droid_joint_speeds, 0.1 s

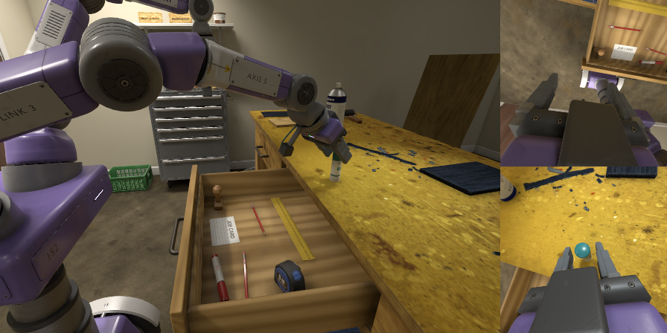R joints -12 69 5 44 -26 30 0, 755 29 996, 64 27 -72, 39 -92 0, 45. L joints 6 15 -1 88 -20 76 -2, 442 314 1126, 0 0 -100, 0 -100 0, 94. Torso joints 232. Camera 452 -522 1216, 13 91 -39, 99 -15 -1

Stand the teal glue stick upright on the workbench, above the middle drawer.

[0.00, 0.01, 0.01, -0.02, 0.00, 0.01, -0.01, 0.33, 0.00, 0.01, 0.00, -0.01, 0.00, 0.00, 0.00, 0.00, 0.000]
